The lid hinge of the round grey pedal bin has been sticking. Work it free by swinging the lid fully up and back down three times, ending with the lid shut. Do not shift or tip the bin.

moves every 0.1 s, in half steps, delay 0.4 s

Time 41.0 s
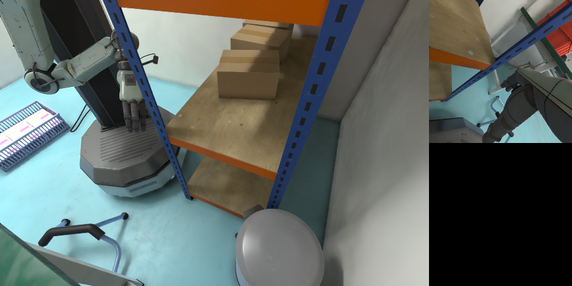C550 R418625391475596487530494405115t519487648i527625649m505626650r484626645e336593418

R493476450510498511500
R496488455515496504500
R495492458519496497500
R498498463521494492500
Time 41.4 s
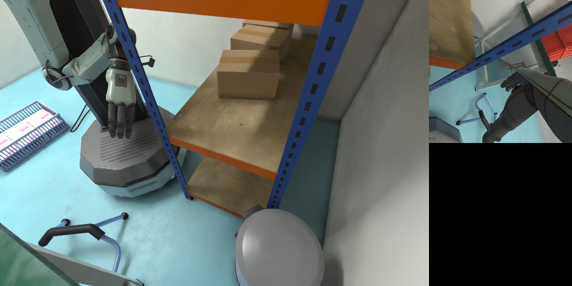C550 R413615376460591486529498404115t519487648i527625649m505626650r484626645e345597428

R500506469520492486500
R504510471519494480500
R506514477520494477500
R511516481518494473500
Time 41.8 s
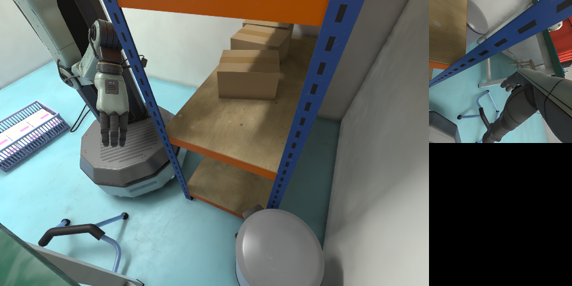C550 R412612366459591497532511406115t519487648i527625649m505626650r484626645e356599431

R516516483517498471500
R520516486516500470500
R520514486514500469500
R522514487514500469500
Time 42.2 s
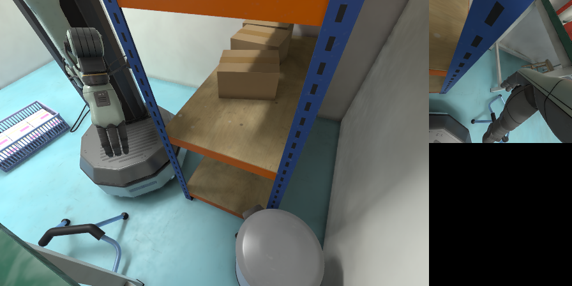C550 R413615361474596511540521411115t519487648i527625649m505626650r484626645e363600433

R525514488514502469500
R529516486514502469500
R531514485514502469500
R531512485515504471500
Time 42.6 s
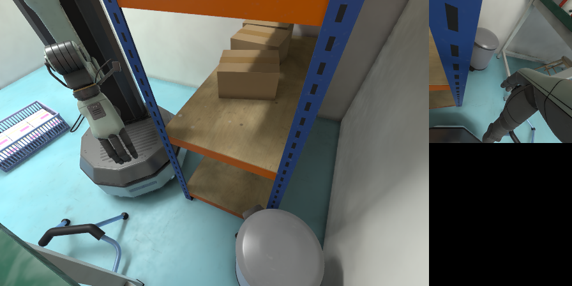C550 R419618358496597523545522414115t519487648i527625649m505626650r484626645e366600434

R529510486512504474500
R524508490509504478500
R519508493507502483500
R511504495504502489500
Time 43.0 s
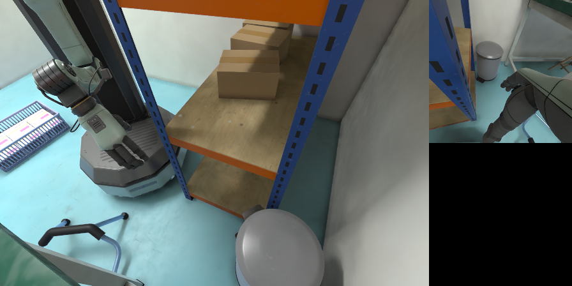C550 R426621356519592534550520416115t519487648i527625649m505626650r484626645e369600434

R505502497
hold
hold
hold
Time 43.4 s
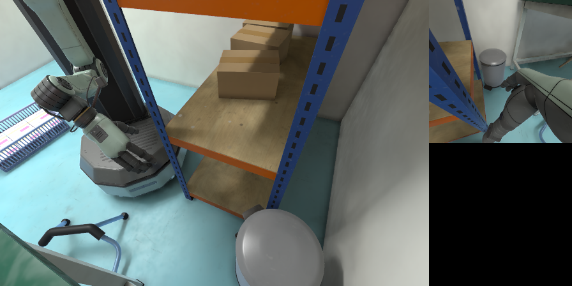C550 R432623354533586539551519416115t519487648i527625649m505626650r484626645e370600432

Rt503502501i500503499
Rt528516503i504516493m500510499r500503499
Rt560556493i509532482m501528493r497517494
Rt562591469i513538472m502548479r493531486
Rt533592458i512531472m502541477r490536479
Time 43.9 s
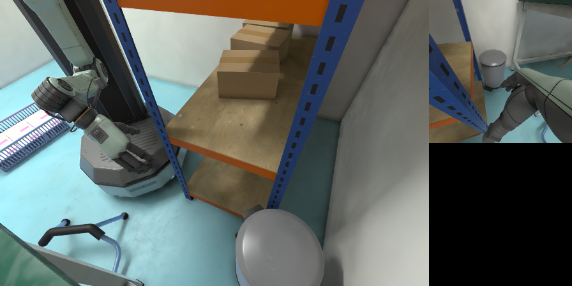C550 R432623354535585539551518416115t520487648i527625649m505626650r484626645e370600432

Rt504561465m501527479r491531474
Ri503508490m500512488r494518481
Rt494511493m500508491
hold
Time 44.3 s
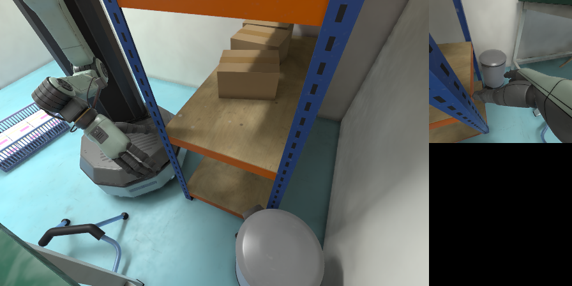C550 R432623354534585539551518416086t590560631i539663626m507667636r479652635e370600432

R500502500r500502497
R500510500e500512500
R500524500e500526500
R500538500e500536500
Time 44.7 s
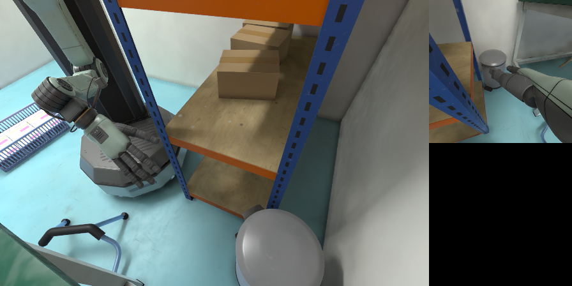C550 R432623354534585539551518416059t585604604i544675611m507687618r471675614e370600432

R500548500e499540503
R498550501e499542503
R500546500e499542503
R500542500e500540500
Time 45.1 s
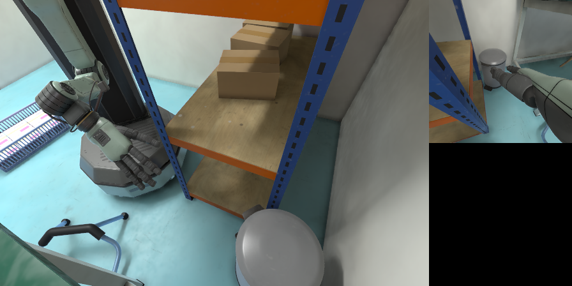C550 R432627354534585539551518416058t585605603i544675611m507688616r471675615e370603432

R500540500e500540500
R500538500e500540500
R500536500e500540500
R500536500e500540500
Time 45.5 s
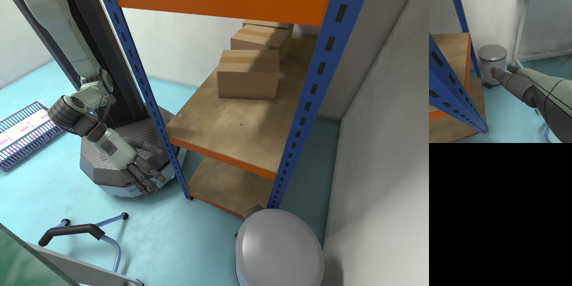C550 R432638354534585539551518416058t584605603i544675611m507688616r471675615e370612433

R500540500e500540500
R500540500e500540500
R500538500e500540500
R500532500e501540497
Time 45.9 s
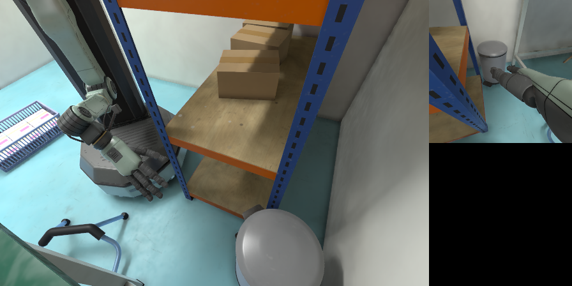C550 R432647354535585539551518416058t584605603i544675611m507688616r471675615e370621433

R500520500e502534495
hold
hold
hold
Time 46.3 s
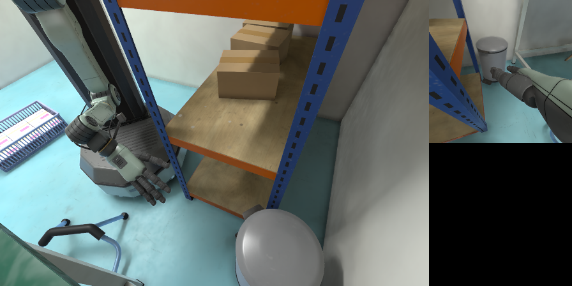C550 R432655354534585539551518416058t584605603i544675611m507688616r471675615e370630433

hold
hold
R507502496502500495500
R514502493505502488500
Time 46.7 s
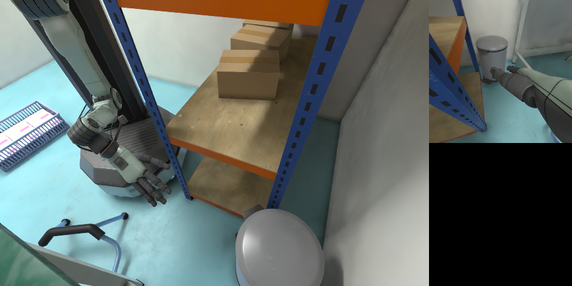C550 R432657354534585539551518416058t584605603i544675611m507688616r471675615e370634432

R523502489509502482500
R531504487511502477500
R539504483514504473500
R543504483515504471500
R547506486514504469500
